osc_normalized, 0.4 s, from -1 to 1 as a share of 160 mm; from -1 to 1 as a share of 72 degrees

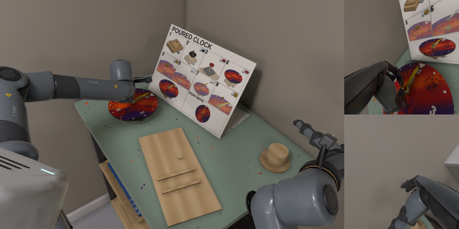R 636 -27 353, 67 73 -16, 70 -68 -21, 96, tips 17 -13 122, 29 106 123, 6 107 125, -18 107 121. L 544 635 72, -1 0 -100, -51 -86 0, 1, tips 17 -33 107, 25 -56 109, 6 -44 68, -13 -41 60. Camera 129 -144 783, 46 57 -68, 77 -63 -1

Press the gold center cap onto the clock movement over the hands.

[0.000, 0.000, 0.000, 0.000, 0.000, 0.000, -1.00, 0.000, 0.000, 0.000, 0.000, 0.000, 0.000, 0.000, 0.000, 0.000, 0.000, 0.000, 0.000, -0.010, -0.014, -0.010, 0.000, 0.000, 0.000, 1.00, 0.000, 0.000, 0.000, 0.000, 0.000, 0.000, 0.000, 0.000, 0.000, 0.000, 0.000, 0.000]
